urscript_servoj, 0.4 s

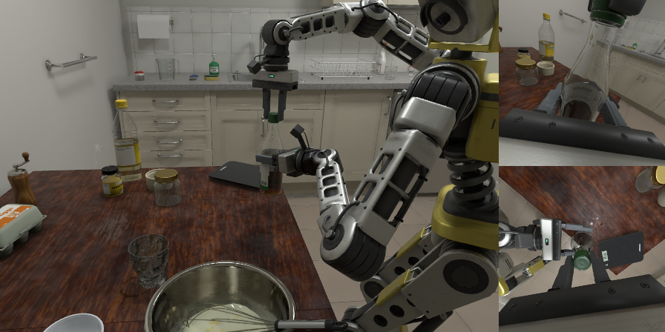R joints 124 -14 -119 61 -42 79 148, 439 115 1041, 1 0 -100, 100 7 1, 31. L joints 12 43 -50 131 -30 -50 -113, 451 110 921, 95 -27 -17, -28 -96 0, 64. Torso joints 385. Camera -11 911 1261, 51 -77 -38, -83 -56 1
servoj([2.1670, -0.2522, -2.0702, 1.0656, -0.7408, 1.3710, 2.5762]) # right
rq_move(184) # right
servoj([0.2107, 0.7508, -0.8672, 2.2893, -0.5287, -0.8803, -1.9789]) # left
rq_move(106) # left
set_torso([0.385])

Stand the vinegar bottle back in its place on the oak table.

servoj([2.1713, -0.2500, -2.0751, 1.0720, -0.7356, 1.3666, 2.6098]) # right
rq_move(117) # right
servoj([0.2053, 0.7253, -0.8659, 2.2906, -0.5470, -0.9214, -1.9801]) # left
rq_move(129) # left
